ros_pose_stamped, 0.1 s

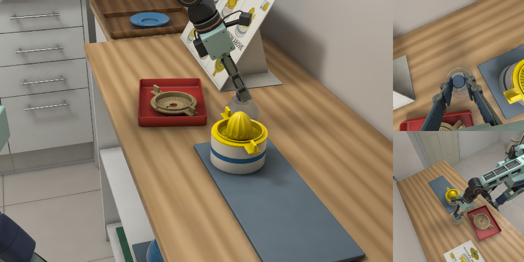R 628 296 954, 45 6 -89, 16 -99 1, 30. Camera 529 -868 1526, -1 86 -51, 100 2 2
pose: {position: {x: 0.6284, y: 0.2964, z: 0.9538}, orientation: {x: -0.969, y: -0.078, z: -0.236, w: 0.014}}
gripper: {position: 0.0304}

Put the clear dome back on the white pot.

pose: {position: {x: 0.6283, y: 0.2953, z: 0.9698}, orientation: {x: -0.969, y: -0.078, z: -0.236, w: 0.014}}
gripper: {position: 0.0015}
